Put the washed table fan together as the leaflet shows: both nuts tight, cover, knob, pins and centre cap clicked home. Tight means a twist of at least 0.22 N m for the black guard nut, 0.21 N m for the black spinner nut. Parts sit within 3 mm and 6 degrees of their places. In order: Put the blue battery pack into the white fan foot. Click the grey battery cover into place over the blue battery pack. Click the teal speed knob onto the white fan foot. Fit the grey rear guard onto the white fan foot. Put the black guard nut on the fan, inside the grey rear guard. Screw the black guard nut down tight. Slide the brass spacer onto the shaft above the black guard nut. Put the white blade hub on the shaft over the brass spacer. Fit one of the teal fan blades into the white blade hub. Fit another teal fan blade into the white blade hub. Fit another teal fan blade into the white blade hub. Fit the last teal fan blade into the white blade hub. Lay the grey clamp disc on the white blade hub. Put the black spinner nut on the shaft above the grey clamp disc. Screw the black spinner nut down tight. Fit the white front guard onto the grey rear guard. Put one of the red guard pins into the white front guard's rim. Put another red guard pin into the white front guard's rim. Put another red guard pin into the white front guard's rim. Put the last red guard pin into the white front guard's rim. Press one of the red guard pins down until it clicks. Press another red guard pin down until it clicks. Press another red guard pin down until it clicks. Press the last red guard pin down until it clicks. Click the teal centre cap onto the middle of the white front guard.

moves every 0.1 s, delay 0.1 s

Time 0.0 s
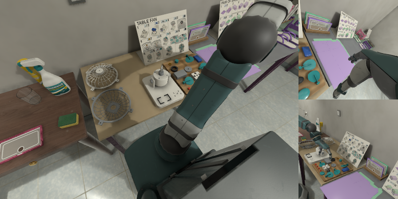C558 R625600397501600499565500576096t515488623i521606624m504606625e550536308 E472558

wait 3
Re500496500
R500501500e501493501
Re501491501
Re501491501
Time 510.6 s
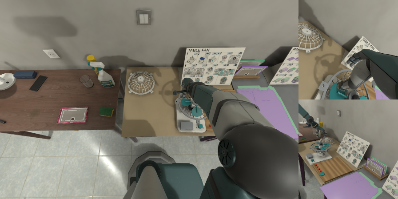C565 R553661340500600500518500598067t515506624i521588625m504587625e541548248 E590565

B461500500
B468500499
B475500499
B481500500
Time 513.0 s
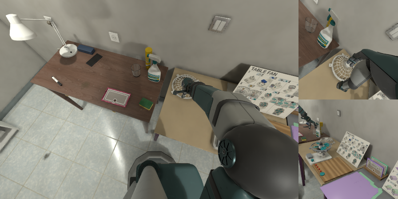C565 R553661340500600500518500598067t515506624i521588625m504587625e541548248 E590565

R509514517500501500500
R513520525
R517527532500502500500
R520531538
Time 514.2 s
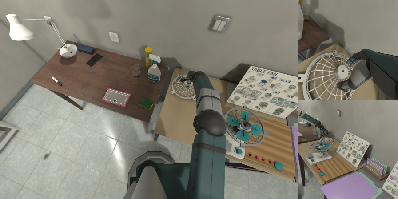C565 R576694378501600499524501597067t515506624i521588625m504587625e552600272 E590565

R504504506
hold
hold
R500499500500500500500
hold
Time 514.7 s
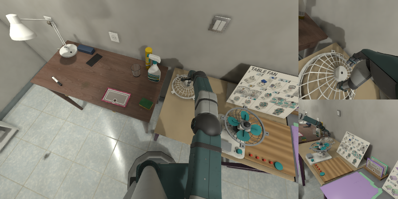C565 R577696381501600500524500597067t515506624i521588625m504587625e552609273 E590565

hold
hold
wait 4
R499506501
R499513502
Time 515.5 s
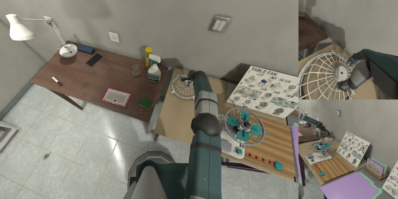C565 R577696381501600500524500597067t515506624i521588625m504587625e552609273 E590565

R499517501
R499516500
R500510500
R500503500
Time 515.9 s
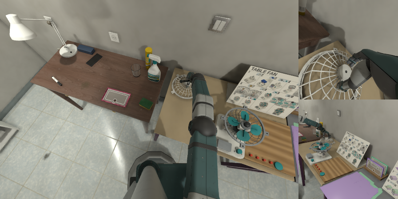C565 R577702381501600499524500597067t515506624i521588625m504587625e552617273 E590565

hold
hold
Rt500505500i500495500m500495500
hold
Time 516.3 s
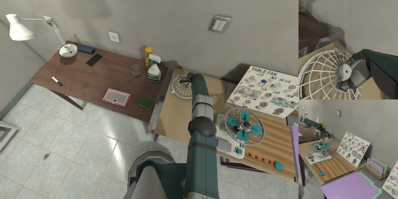C565 R577702381501600500524500597066t515506624i521587625m504587625e552618273 E590565

Rt500505500i500495500m500495500
Rt500505500i500495500m500495500
Rt500504500i500495500m500495500
Rt500504500i500495500m500495500
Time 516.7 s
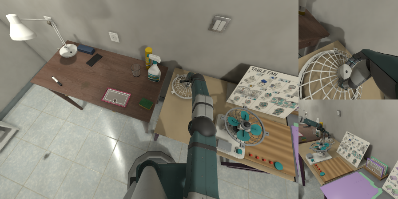C565 R577702381501600500524500597054t515512624i521581625m504582625e552618273 E590565

Rt500504500i500495500m500495500
Rt500504500i500495500m500495500
Rt500504500i500495500m500495500
Rt500499500i500495500m500495500
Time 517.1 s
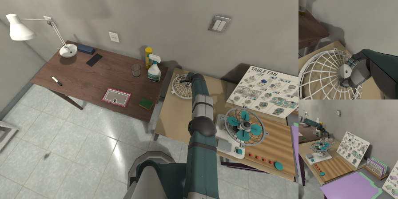C565 R577702381501600500524500597046t515516624i521576626m504577625e552618273 E590565

Rt500501500i500499500m500499500
Rt501513498i500493498m500497499
Rt502526495i499486497m500494498
Rt503533491i499480495m500491497
hold
R500500500t503532491i499478494m501489497
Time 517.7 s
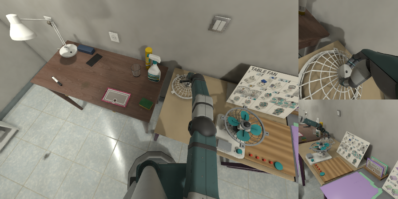C565 R577702381501600500524500597041t515518624i521574625m504574625e552618273 E590565

R500498499
R501496499t503528492i499480495m501490497
R501494500t502522495i500484497m501492498
R500490500
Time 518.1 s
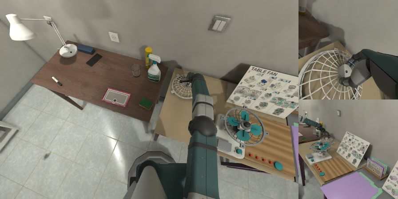C565 R577702381501600500524500597040t515518624i521574625m504573625e552617273 E590565

R500486500
R500481500m500492498
R500477499t502526494i499482496m500491498
R500480499t502529493i498480495m500490498
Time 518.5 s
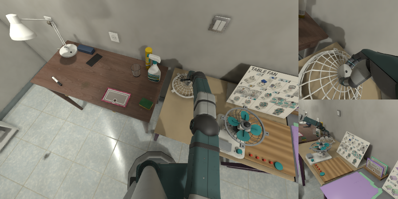C565 R577697381501600500524500597041t515518624i522574626m504574625e552611273 E590565

R500485500t503532491i498478494m500489497
R500492500
hold
hold
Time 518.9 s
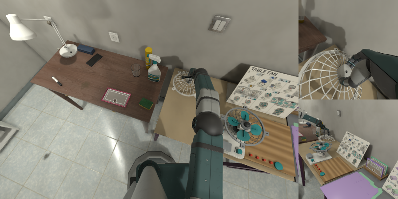C565 R577690381501600500524500597040t515518624i521574625m503573625e552605273 E590565

hold
hold
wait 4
R504495498
R510489495500501500500t502531491
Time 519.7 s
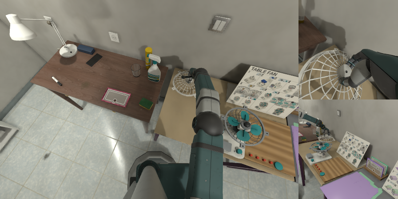C565 R577690381501600500524500597040t516518624i521574625m503573625e552605273 E590565

R518479491500503500500
R525470487500504500500
R529465485500505500500
R530463484500505500500
